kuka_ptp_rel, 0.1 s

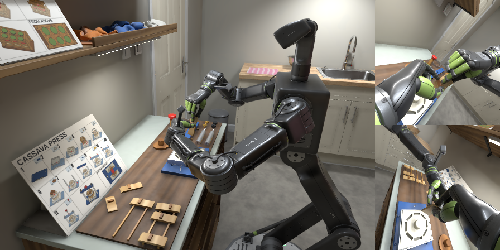R joints 58 33 -46 121 66 -71 11, 432 -6 236, 14 24 -96, 47 84 28, 0, tips 15 37 124, 17 55 126, 6 44 70, -10 40 63, -21 40 56. L joints 62 48 -74 101 141 -33 7, 442 13 219, -48 -84 -27, -87 50 -1, 10, tips 15 -30 124, 15 -65 125, 6 -45 63, -10 -43 56, -22 -42 51. Torso joints 432. Base. Camera 161 1078 699, 25 -88 -40, -96 -27 0

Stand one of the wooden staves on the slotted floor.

R: SET_middle({middle_x 0.0, middle_y 0.0, middle_z -1.6})
R: SET_ring({ring_x 0.0, ring_y 0.0, ring_z -1.6})
L: GRIP(13.0)
L: SET_thumb({thumb_x -0.1, thumb_y 2.4, thumb_z 0.0})
L: SET_index({index_x -0.4, index_y -3.1, index_z 0.0})
